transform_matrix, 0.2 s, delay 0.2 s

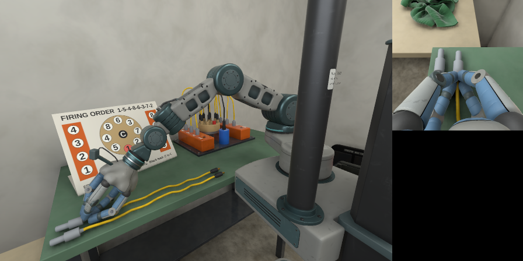R 194 615 26, -15 74 -66, 79 -31 -53, 5, tips 0 -8 160, 11 0 160, 0 16 159, -16 0 159. Base. Camera -284 476 355, 90 -33 -27, -36 -93 -5
matrix: 0.598 0.787 -0.151 0.194 0.598 -0.313 0.738 0.615 0.533 -0.532 -0.658 0.026; gripper: 0.005; thumb: 0.000 -0.008 0.160; index: 0.011 0.000 0.160; middle: 0.000 0.016 0.159; ring: -0.016 0.000 0.159
base: 0.000 0.000 0.000

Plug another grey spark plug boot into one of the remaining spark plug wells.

matrix: 0.598 0.787 -0.150 0.195 0.600 -0.316 0.735 0.615 0.531 -0.530 -0.661 0.020; gripper: 0.000; thumb: 0.000 0.004 0.155; index: -0.002 0.000 0.153; middle: 0.000 0.003 0.153; ring: -0.002 0.000 0.153
